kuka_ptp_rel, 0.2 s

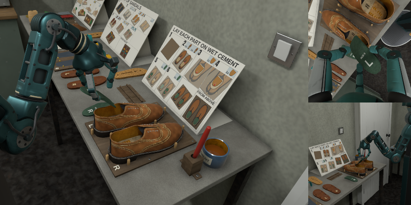R joints 47 15 130 -29 -99 -160, 296 -337 1089, 1 -21 -98, -9 97 -21, 57, tips 0 -35 152, 32 19 153, -33 19 153. Torso joints 790. Base. Camera -347 -168 1521, 70 -41 -59, -45 -89 9

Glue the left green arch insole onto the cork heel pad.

PTP_REL {A1 0.24, A2 -0.29, A3 -0.83, A4 0.18, A5 0.45, A6 0.81}
GRIP(41.7)
SET_middle({middle_x 1.0, middle_y -1.0, middle_z 0.0})
